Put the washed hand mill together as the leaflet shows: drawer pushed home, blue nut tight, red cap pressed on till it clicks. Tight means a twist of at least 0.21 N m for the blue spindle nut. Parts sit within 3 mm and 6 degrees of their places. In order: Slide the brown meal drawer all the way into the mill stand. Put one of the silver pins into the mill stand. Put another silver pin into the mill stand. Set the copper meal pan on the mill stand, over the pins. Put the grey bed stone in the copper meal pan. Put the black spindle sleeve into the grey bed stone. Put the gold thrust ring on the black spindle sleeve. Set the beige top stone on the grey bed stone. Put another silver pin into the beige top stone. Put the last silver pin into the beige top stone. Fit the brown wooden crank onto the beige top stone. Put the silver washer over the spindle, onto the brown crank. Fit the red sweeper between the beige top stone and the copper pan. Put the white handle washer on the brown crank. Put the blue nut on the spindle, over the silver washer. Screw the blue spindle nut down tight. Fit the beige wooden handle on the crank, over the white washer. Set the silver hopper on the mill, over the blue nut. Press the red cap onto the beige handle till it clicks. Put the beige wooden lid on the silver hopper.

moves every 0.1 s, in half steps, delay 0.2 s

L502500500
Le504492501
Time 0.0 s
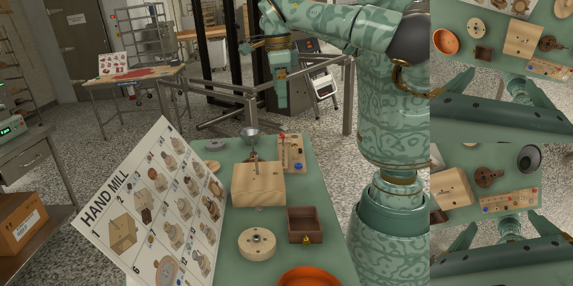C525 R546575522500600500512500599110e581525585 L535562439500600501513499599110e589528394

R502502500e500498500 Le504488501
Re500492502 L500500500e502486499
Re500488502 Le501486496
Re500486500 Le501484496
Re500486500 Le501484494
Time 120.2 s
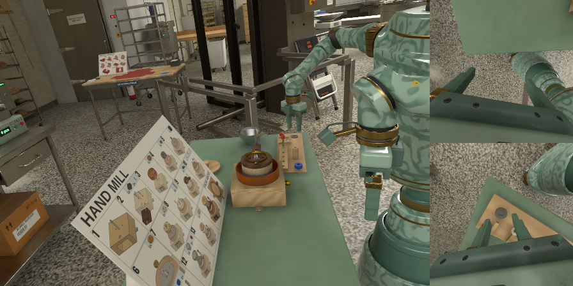C525 R568640561500600500556500417045e626551591 L564599371500600500540500592108e613541318

R502500500
hold
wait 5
R500516500500502500500
R500532500
R500534500
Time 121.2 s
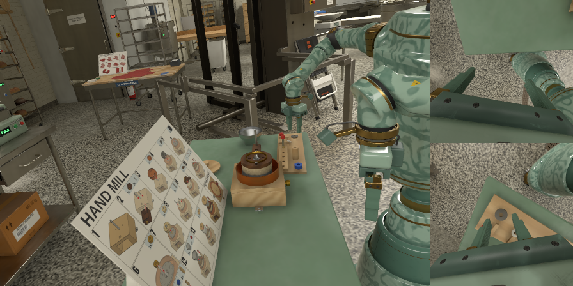C525 R568642561499600500556500417045e625552591 L564599371500600500540500592108e613541318

R500524502
R502514500
hold
hold
R500498500500500500478
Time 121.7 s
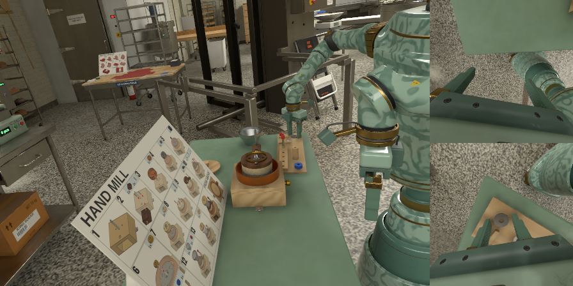C525 R568648561499600500555500417045e622553591 L564599371500600500540500592108e613541318

hold
hold
hold
hold
hold
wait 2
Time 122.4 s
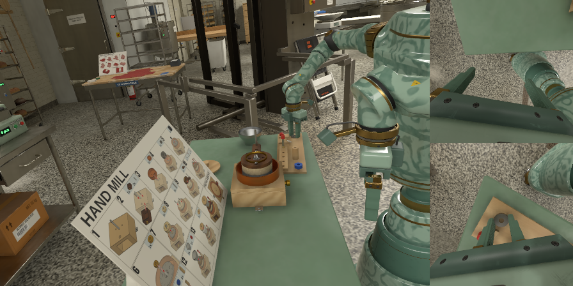C525 R568648561499600500555500417029e622553591 L564599371500600500540500592108e613541318

R498478496
R493456488500496500500
R478440463500486500500
R465438433500476500500
R454440414500470500500e431488485
R452446408500468498500
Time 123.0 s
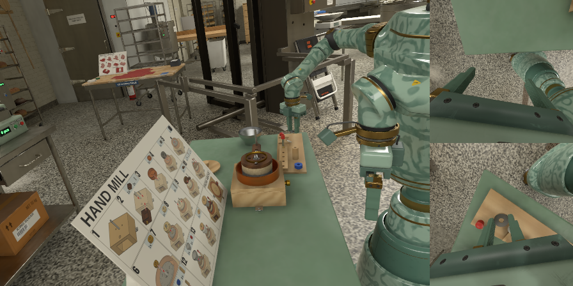C525 R565639556499600500561500421029e622552591 L564599371500600500540500592108e613541318

R450448408500466500500
R450450408500466500500
R450448408500466500500
R450448408500466500500
R450448406500468500500
